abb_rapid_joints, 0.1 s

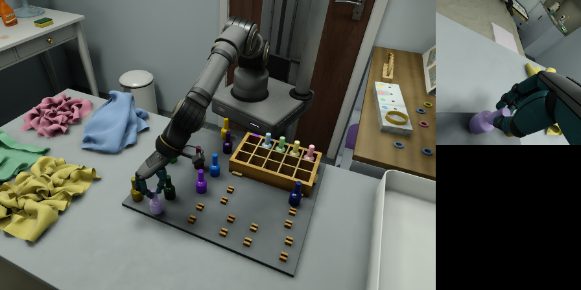R joints -24 51 -8 61 -27 44 60, 657 141 866, 0 0 -100, 91 -41 0, 8, tips 12 29 104, 20 48 106, 5 50 105. Torso joints 472. Base. Camera 948 589 1439, -59 -50 -64, -65 76 1
MoveAbsJ [-23.8,50.6,-8.3,60.9,-27.1,44.3,59.9], vmax, fine, tool0;
g_MoveTo 7.9;
Set_thumb [12.5,28.7,104.4];
Set_index [20.4,48.2,105.7];
Set_middle [5.4,50.3,104.8];
Set_torso [472.4];
Set_base [0.0,0.0,0.0];

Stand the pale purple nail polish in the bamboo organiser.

MoveAbsJ [-23.5,50.0,-8.0,60.1,-26.8,45.5,59.1], vmax, fine, tool0;
g_MoveTo 0.0;
Set_thumb [14.4,42.7,99.8];
Set_index [18.4,41.0,103.0];
Set_middle [5.4,44.3,101.8];
